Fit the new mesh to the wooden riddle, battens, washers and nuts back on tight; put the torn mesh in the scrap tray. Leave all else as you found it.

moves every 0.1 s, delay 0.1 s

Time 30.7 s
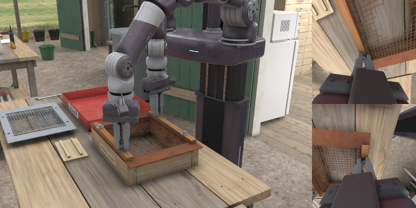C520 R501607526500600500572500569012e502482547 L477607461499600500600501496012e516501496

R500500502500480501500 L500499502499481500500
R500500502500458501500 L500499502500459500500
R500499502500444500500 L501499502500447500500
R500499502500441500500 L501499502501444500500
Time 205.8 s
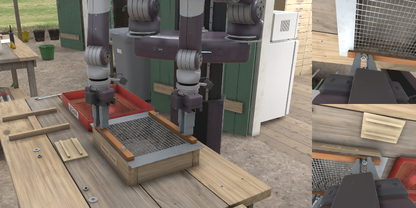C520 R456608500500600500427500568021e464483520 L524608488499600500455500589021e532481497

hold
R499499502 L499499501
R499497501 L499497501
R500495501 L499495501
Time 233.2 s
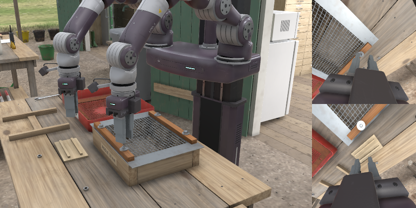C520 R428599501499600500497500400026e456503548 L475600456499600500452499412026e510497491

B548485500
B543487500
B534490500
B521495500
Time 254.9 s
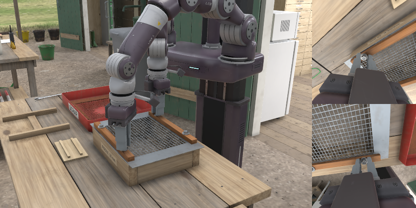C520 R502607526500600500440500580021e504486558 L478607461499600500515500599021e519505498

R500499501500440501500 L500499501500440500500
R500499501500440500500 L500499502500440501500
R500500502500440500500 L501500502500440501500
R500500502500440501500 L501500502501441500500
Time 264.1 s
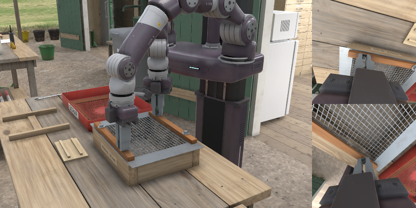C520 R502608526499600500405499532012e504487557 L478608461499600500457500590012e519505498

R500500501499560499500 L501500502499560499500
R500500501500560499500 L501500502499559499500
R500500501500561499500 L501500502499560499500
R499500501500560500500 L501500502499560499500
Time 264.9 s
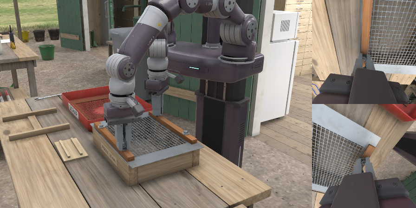C520 R502608526500600500548500588012e504487557 L478608461500600500596500526012e519506498

R500500502499560499500 L501500501499560500500
R500500502500554500500 L501500501499554500500
R500500502500533500500 L501500501500533500500
R500500502500512500500 L501500501500512499500
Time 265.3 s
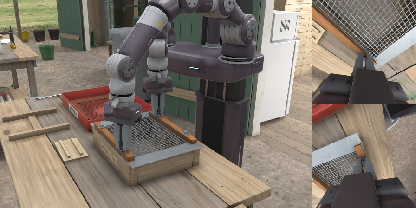C520 R502608526500600500596500527012e504487557 L478608461500600500586501449012e519506498

hold
hold
R500500502500500500510 L500500502499500500510
R500500502500500500509 L500500502499500500509
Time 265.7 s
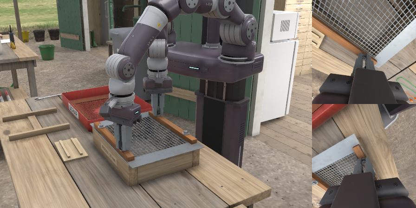C520 R502608526500600500597500523018e504487557 L478608461500600500584500445012e519506498

hold
L500499501500499500500
R500499501500494500500 L500499501500494500500
R500499501500473500500 L501499501500473500500
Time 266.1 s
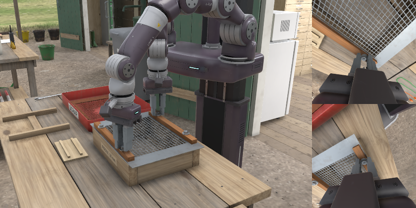C520 R502608526500600500597500523021e504487557 L478608461500600500584500446021e519506498

R500500501500452500500 L501499502500452500500
R500500502500443501500 L500499502500442501500
R500500502500440501500 L500499502500440501500
R500499502500440500500 L500499501501440500500
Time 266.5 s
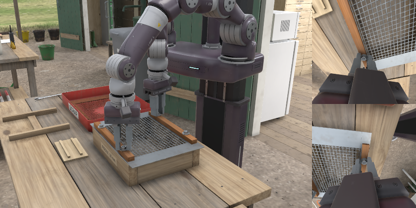C520 R502608526500600500562500579021e504487557 L478608461500600500599500511021e519506498

R500500501500440500500 L500499501501440500500
R500500501500441501500 L500499501500440500500
R500500502500440501500 L500499502500440500500
R500499502500439500500 L500499502500440500500
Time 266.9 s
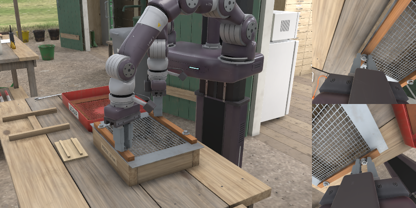C520 R502608526499600500479500598021e504487557 L478608461500600500556500583021e519506498

R500499502500440500500 L501499502500440501500
R500500502500440501500 L501500502501440501500
R500500501500440501500 L501500502501440501500
R500500501500440501500 L500499502501440500500
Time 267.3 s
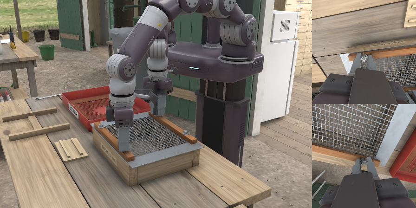C520 R502608526499600500411500546021e504487557 L478608461499600500472500596021e519506498

R500500501500441500500 L500499502500441500500
R500500502500440500500 L500499501500440500500
R500499502500440501500 L500499501500440500500
R500499502500440501500 L500499502501440501500
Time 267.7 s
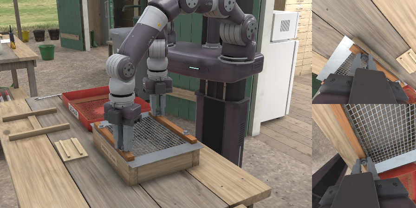C520 R502608526500600500407500463021e503487557 L478608461500600500409500541021e519506498

R500500502500440501500 L501499502501440501500
R500500502500440501500 L501499502500440501500
R500500502500440501500 L500500502500440500500
R500499501500439500500 L500500502500439500500
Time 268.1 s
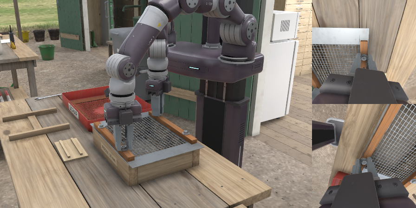C520 R502608526500600500470500405021e504487557 L478608461500600500410500456021e519506498

R500500501500440500500 L500499501500440500500
R500501501500440501500 L501500501500440501500
R500501502500445501479 L501501502500446501479
R500500502500467500500 L501500502500467500500
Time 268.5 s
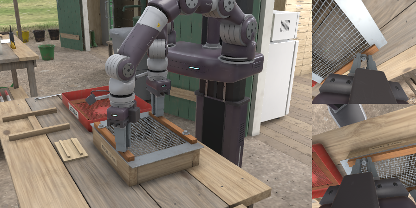C520 R502608526500600500560500420016e504487557 L478608461500600500484500401019e519506498

R500500502 L500499502500487500500
R500500502499499500500
R500500502499505500500 L500499502500506500500
R500500502500526500500 L500499502500526500500
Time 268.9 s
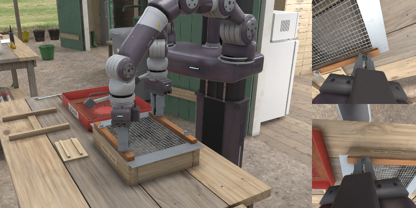C520 R502608526500600500568500427012e503487557 L478608461500600500495500400012e519506498

R500500502500547499500 L500499502500546500500
R500500502499556499500 L500499502499556500500
R500500501499557500500 L500499502499558500500
R500500501500558500500 L500499502499558500500
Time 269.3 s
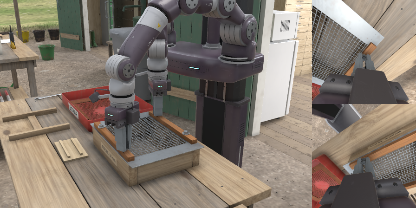C520 R502608526500600500510500400012e503487557 L478608461500600500435500424012e519506498

R500501501500559499500 L500499502499558500500
R500501501499558499500 L500499502499559500500
R500501501499557500500 L500500503499558499500
R500501501499559500500 L501500503499559499500
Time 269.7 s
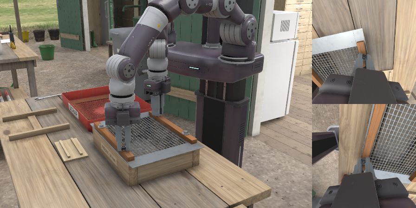C520 R502608526500600500425500434012e504487557 L478608461500600500400500509012e519506498

R500501501499558499500 L501500503500558499500
R500501501499558499500 L501500503500558500500
R500501501499558500500 L501500502499558500500
R500501501499559500500 L501500502499559499500
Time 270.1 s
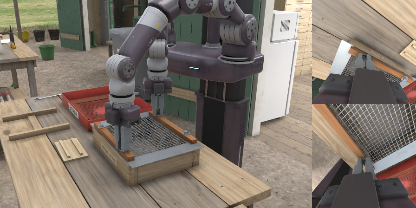C520 R502608526500600501400500502012e504487557 L478608461499600500432500573012e519506498

R500501501499558500500 L501500502499558499500
R499501501499558500500 L501500502499558499500
R499501501499556500500 L501500502499556499500
R499501501499550500500 L501500502499549500500
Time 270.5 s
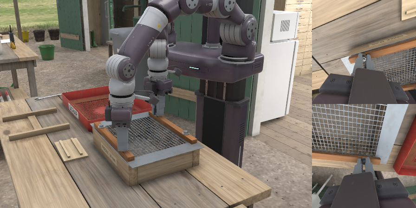C520 R502608526500600501434499575012e504487557 L477608461500600500509500600012e519506498

R499501501499542500500 L501500502499541500500
R499501501499533500500 L501500502499533500500
R499501501499527500500 L501500501499528499500
R499501501500524500500 L501500501500524499500
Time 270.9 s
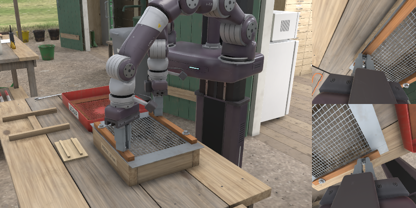C520 R502608526500600500485500599012e504487557 L478608461499600500561500580012e519506498

R499501501500522500500 L501500501500522499500
R499501501499520500500 L501500501499520500500
R499501501499517500500 L501500501499517500500
R500501502500511500500 L501500502500510500500
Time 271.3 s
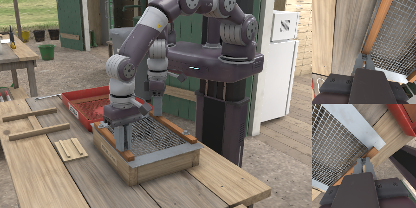C520 R502608526500600500514500599013e504487557 L478608461499600500581501558013e519507498

hold
hold
R500500502500500500500
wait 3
R500500502500500500513 L500500502500501500513
